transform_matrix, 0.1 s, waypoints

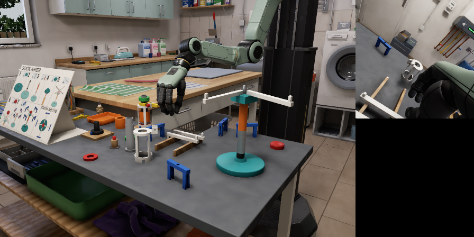R 697 -52 130, 5 2 -100, 99 10 5, 20, tips 19 37 148, 30 75 150, 8 76 150, -13 48 80. Base. Camera 1409 692 402, -67 -68 -28, -71 70 0
matrix: -0.100 0.994 0.051 0.697 0.995 0.099 0.018 -0.052 0.012 0.053 -0.999 0.130; gripper: 0.020; thumb: 0.019 0.037 0.148; index: 0.030 0.075 0.150; middle: 0.008 0.076 0.150; ring: -0.013 0.048 0.080
base: 0.000 0.000 0.000

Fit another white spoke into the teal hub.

matrix: -0.126 0.990 0.055 0.697 0.992 0.126 0.008 -0.057 0.000 0.056 -0.998 0.082; gripper: 0.019; thumb: 0.018 0.037 0.148; ring: -0.013 0.048 0.079
